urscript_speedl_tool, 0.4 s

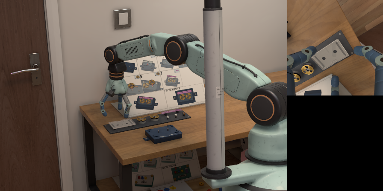R -125 798 1834, -3 100 0, -76 -2 65, 85, tips 0 -51 147, 44 25 146, -43 25 146. Camera 879, -1 37 93, 100 2 0

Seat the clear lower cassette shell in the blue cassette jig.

speedl(in_tool([0.007, 0.012, 0.042, 0.02, -0.01, 0.00]), a=5)
rq_move(102)
set_thumb([0.000, 0.000, 0.000])
set_index([0.000, 0.000, 0.000])
set_middle([0.000, 0.000, 0.000])
